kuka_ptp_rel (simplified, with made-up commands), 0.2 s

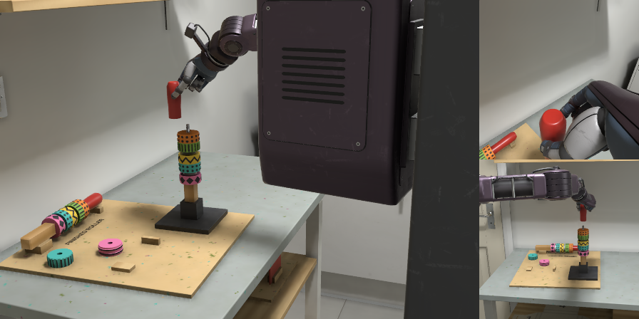R joints 100 74 -110 88 57 -35 101, 596 -420 309, 51 40 -76, 62 -78 1, 15, tips 14 21 104, 13 58 105, 5 37 53, -9 36 47, -18 35 42. Torso joints 783. Base. Camera -188 607 541, 50 -82 -29, -86 -51 -2

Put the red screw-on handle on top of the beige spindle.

PTP_REL {A1 0.41, A2 3.43, A3 -0.13, A4 1.56, A5 5.84, A6 2.39, A7 -9.14}
GRIP(0.0)
